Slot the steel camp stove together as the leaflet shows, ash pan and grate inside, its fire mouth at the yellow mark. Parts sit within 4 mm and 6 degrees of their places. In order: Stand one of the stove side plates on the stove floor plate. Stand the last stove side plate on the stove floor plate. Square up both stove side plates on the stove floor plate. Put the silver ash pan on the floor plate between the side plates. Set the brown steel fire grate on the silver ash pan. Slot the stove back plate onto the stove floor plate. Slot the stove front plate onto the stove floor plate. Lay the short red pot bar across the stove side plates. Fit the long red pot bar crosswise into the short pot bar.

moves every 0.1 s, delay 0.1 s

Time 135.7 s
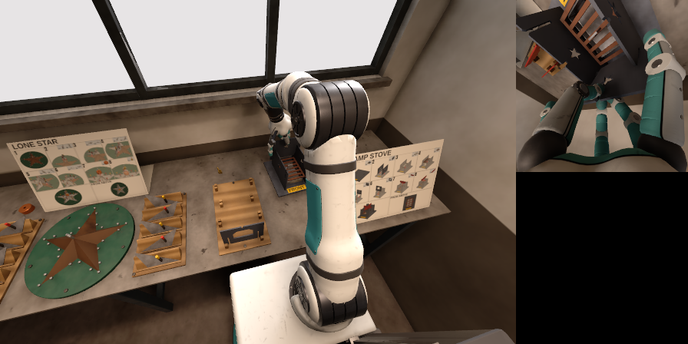C550 R534646417537592513479495598001t500493645i590471645m505507646r494508643l411471645e528547317

R501506499
R501508499
R501510500498500500500
R501511500496500499500
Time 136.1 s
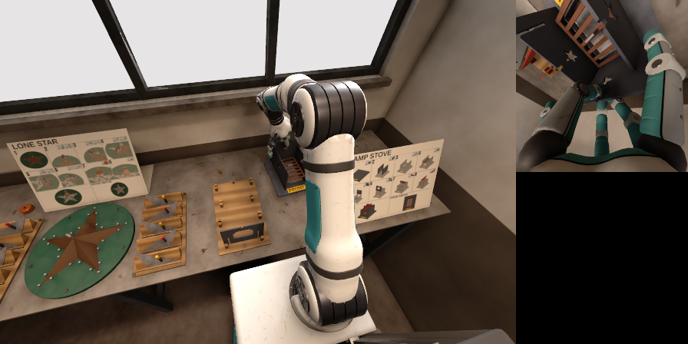C550 R534650418537592512479496598001t500493645i590471645m505507646r494508643l411471645e527549319

R501511500496500499500
R501510500498500499500
R501508500
R501506499500500500500
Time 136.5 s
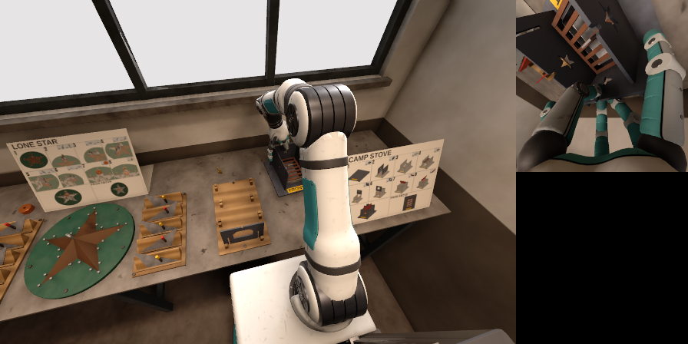C550 R534656418539592508479500598001t500493646i590471645m505507646r494508643l411471645e526552323

R501504499
R501502499
R501501499
hold
